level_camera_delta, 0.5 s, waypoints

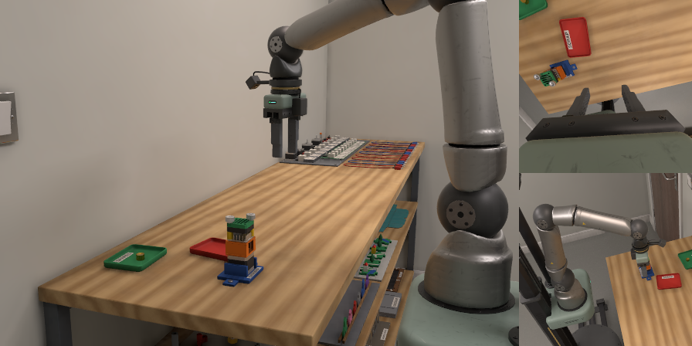R 56 187 1178, 0 100 0, 52 0 86, 59. Camera 414, 0 20 98, 100 0 0

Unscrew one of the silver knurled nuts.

R472526443500612500469
